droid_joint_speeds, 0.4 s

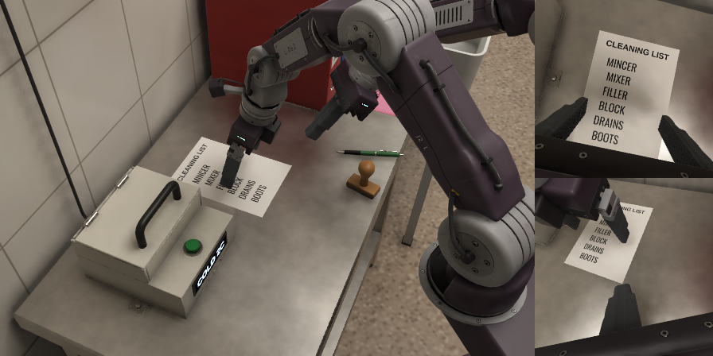R joints -34 56 68 41 37 108, 492 234 84, 12 56 -82, 98 -21 0, 0. L joints 21 41 95 -12 31 -146, 494 386 54, 18 19 -97, 71 -71 0, 104. Torso joints 686. Camera -244 612 856, 63 -24 -74, -36 -93 0

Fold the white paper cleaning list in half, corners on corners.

[0.00, -0.01, 0.01, 0.00, 0.00, -0.01, 1.00, 0.00, 0.19, 0.01, -0.09, -0.20, 0.10, 0.05, 0.000]
